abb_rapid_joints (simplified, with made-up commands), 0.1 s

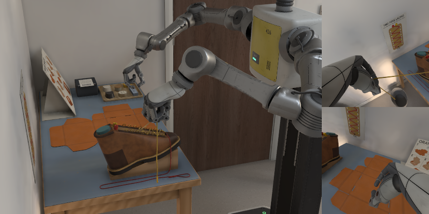R joints 24 85 -41 116 74 -42 48, 559 -406 200, -16 36 -92, 99 1 -17, 4, tips 17 36 122, 18 66 124, 7 47 80, -11 43 71. L joints 44 70 -30 118 62 -76 56, 652 323 377, 0 -18 -98, -100 -1 0, 0, tips 19 -47 122, 20 -58 123, 7 -48 68, -11 -46 60. Torso joints 831. Base. Camera 941 1406 935, -24 -88 -41, -96 27 -2
T_ROB_R: MoveAbsJ [23.8,84.5,-40.8,116.1,74.1,-42.5,47.7], v10, fine, tool0;
T_ROB_R: g_MoveTo 3.7;
T_ROB_R: Set_thumb [17.4,36.5,122.2];
T_ROB_R: Set_index [18.4,65.6,124.0];
T_ROB_R: Set_middle [6.9,47.0,79.9];
T_ROB_R: Set_ring [-10.9,43.5,70.9];
T_ROB_L: MoveAbsJ [44.2,69.5,-30.0,118.2,62.3,-75.9,55.9], v10, fine, tool0;
T_ROB_L: g_MoveTo 0.0;
T_ROB_L: Set_thumb [19.2,-47.3,121.6];
T_ROB_L: Set_index [19.8,-57.9,123.5];
T_ROB_L: Set_middle [7.3,-48.4,68.1];
T_ROB_L: Set_ring [-11.0,-46.3,60.0];
Set_torso [831.0];
Set_base [0.0,0.0,0.0];

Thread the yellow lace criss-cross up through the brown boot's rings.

T_ROB_R: MoveAbsJ [23.8,84.5,-40.8,116.1,74.0,-42.5,47.8], v10, fine, tool0;
T_ROB_R: g_MoveTo 3.9;
T_ROB_R: Set_thumb [17.3,37.0,122.2];
T_ROB_R: Set_index [18.4,65.2,123.0];
T_ROB_R: Set_middle [6.8,47.2,80.2];
T_ROB_R: Set_ring [-11.0,43.6,70.6];
T_ROB_L: MoveAbsJ [44.0,73.1,-27.0,115.7,67.5,-75.1,51.3], v300, fine, tool0;
T_ROB_L: Set_thumb [20.2,-56.4,117.5];
T_ROB_L: Set_index [21.4,-48.3,118.5];
T_ROB_L: Set_middle [7.2,-47.7,68.8];
T_ROB_L: Set_ring [-11.0,-46.4,60.8];
